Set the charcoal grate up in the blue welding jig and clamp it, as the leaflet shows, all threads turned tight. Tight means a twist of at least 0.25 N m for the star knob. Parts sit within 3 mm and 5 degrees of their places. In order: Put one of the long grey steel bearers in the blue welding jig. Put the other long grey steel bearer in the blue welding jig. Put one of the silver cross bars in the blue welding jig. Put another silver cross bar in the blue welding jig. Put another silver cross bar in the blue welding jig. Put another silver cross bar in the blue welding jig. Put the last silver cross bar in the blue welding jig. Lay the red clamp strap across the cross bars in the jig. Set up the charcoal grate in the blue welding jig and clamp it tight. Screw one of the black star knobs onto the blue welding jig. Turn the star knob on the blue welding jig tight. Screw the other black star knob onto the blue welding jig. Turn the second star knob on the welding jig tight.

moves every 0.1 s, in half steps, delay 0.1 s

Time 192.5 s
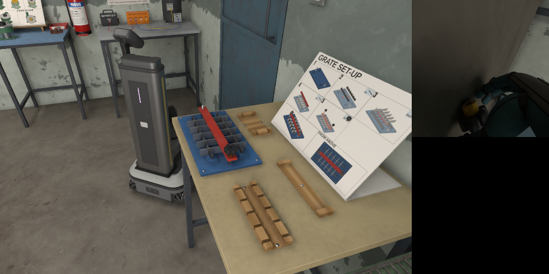C536 R464851729578556470526514595057t512504604i520574605m506574605e415747688

R497460503e479460502
R497446503505500510500e469438504
R501446501510502525500e468426503
R507460498513504536500e466436496
R511470497515504543500e462458485
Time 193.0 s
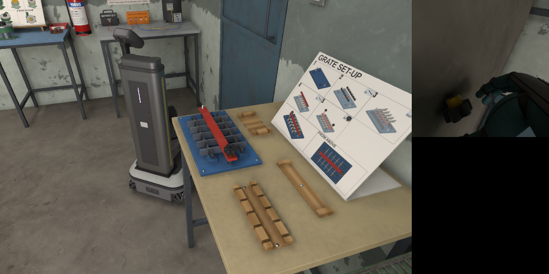C536 R464844730574561472525513596058t512504604i520575605m505574605e410738689

R511484494512504538500e450494468
R508488494508504529500
R508492494505506518500e472512477
R508492497505504515500e518476516
R507496498506502517500e558446550
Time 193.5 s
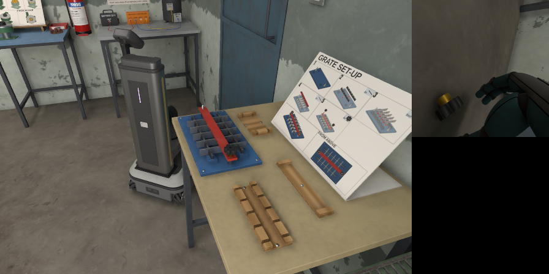C536 R465840729555580476525512596058t512504604i520575605m505574605e400735682

R506498497508502524500
R507496498511502532500
R510494498515502540500
R511494499516502545500
R513496498516502545500
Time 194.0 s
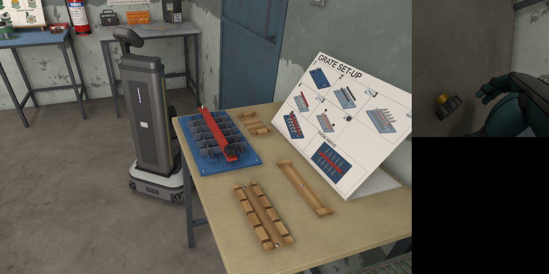C536 R467840728537591481525510596058t512504604i520575605m505574605e421720696

R513496498516504545500
R514498497515504546500
R514500497515504546500
R515502495515502546500
R514502494516504545500
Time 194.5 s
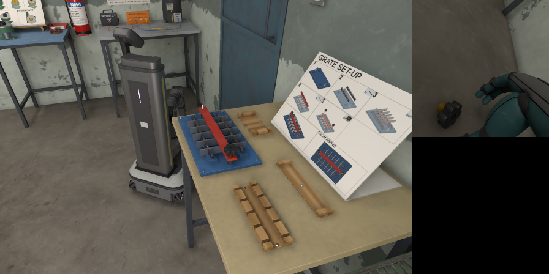C536 R468839728504600492525507597058t512504604i520575605m505574605e455713697

R514504494516504545500
R514506494516504545500
R515506495516502545500
R515508495516502545500
R514508494516504545500
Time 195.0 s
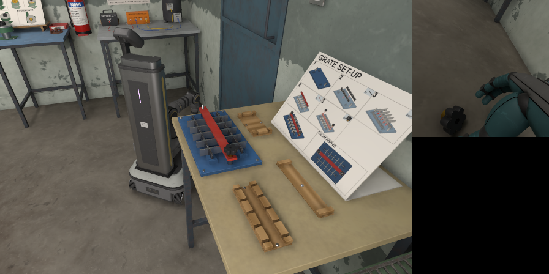C536 R470840727470595505526503596058t512504604i520575605m505574605e483719684

R514510494516504545500e556558432
R514512494516504545500e533560452
R512514492515502546500
R511512494513504545500
R508510494513504542500
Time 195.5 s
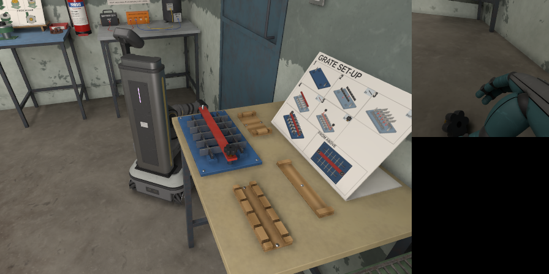C536 R472842727440578517528501596058t512504604i520575605m505574605e495732671

R507510495513502536500
R505510494510502531500
R504506496507502522500
hold
hold
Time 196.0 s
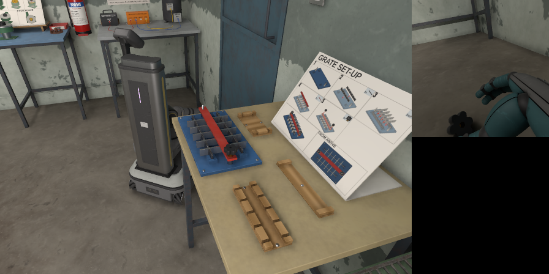C536 R473843726422557524530500595058t512504604i520575605m505574605e494744668

hold
R499502501499506499500
R496504502493512499500
R493506499490518499500
R491506498486524498500
